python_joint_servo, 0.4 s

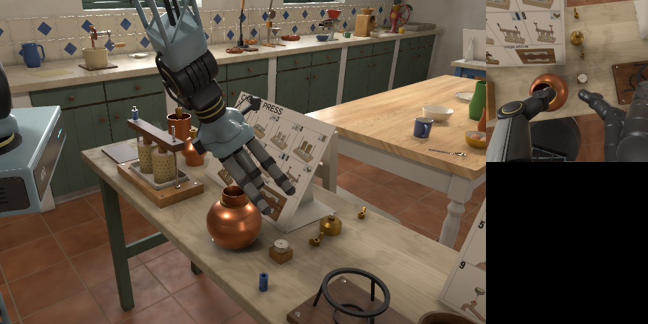R joints 59 38 61 144 60 -25 3, 558 2 201, 44 12 -89, 23 -97 -2, 41, tips 0 -33 176, 30 123 158, 0 31 178, -30 121 160. Torso joints 584. Camera 336 -713 580, 26 87 -42, 96 -28 0
arm.servo_j([1.022, 0.671, 1.072, 2.519, 1.054, -0.429, 0.045])
arm.gripper.move(0.041)
arm.move_thumb(0.000, -0.033, 0.176)
arm.move_index(0.030, 0.123, 0.158)
arm.move_middle(0.000, 0.031, 0.178)
arm.move_ring(-0.030, 0.121, 0.160)
torso.move(0.584)

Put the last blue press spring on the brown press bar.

arm.servo_j([1.146, 0.753, 0.999, 2.515, 0.955, -0.503, 0.107])
arm.gripper.move(0.042)
arm.move_index(0.030, 0.126, 0.156)
arm.move_ring(-0.030, 0.125, 0.156)
